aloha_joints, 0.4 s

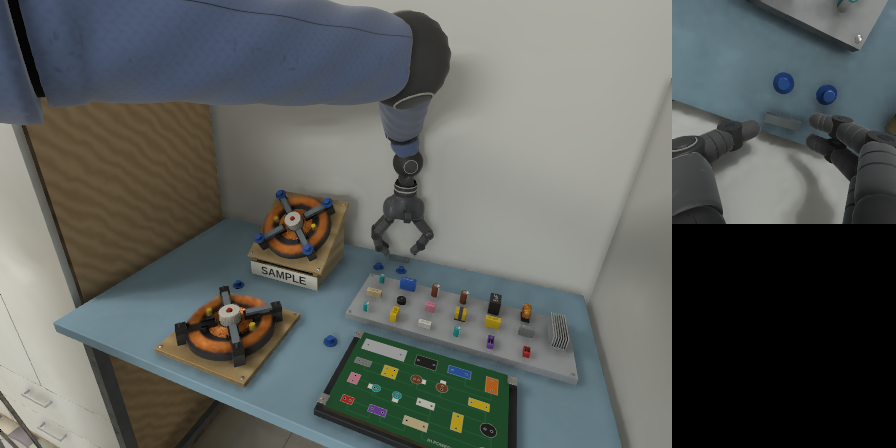R joints 89 24 -120 54 -62 13 7, 997 -336 38, 5 1 -100, -46 89 -1, 59, tips 0 -41 167, 15 40 168, -15 40 168. Torso joints 844. Base. Camera 87 -697 583, 76 48 -44, 54 -84 1
[1.551, 0.415, -2.086, 0.950, -1.088, 0.233, 0.128, 0.38, 0.000, -0.041, 0.167, 0.015, 0.040, 0.168, -0.015, 0.040, 0.168, 0.844, 0.000, 0.000, 0.000]

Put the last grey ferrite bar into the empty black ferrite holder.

[1.552, 0.419, -2.085, 0.957, -1.089, 0.231, 0.130, 0.38, 0.000, -0.041, 0.167, 0.015, 0.040, 0.168, -0.015, 0.040, 0.168, 0.844, 0.000, 0.000, 0.000]
